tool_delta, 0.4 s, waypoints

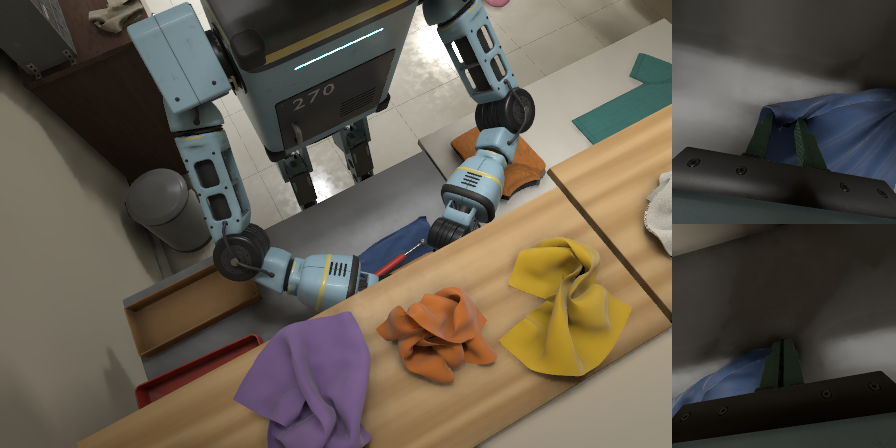R 102 1023 95, 20 90 -39, -88 -1 -47, 2. L 223 1026 236, 16 94 -30, -89 0 -46, 30. Base. Camera 1045, -5 93 37, 100 6 0

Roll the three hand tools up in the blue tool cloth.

R500500500500500500501 L500500504501500500496 B500500500
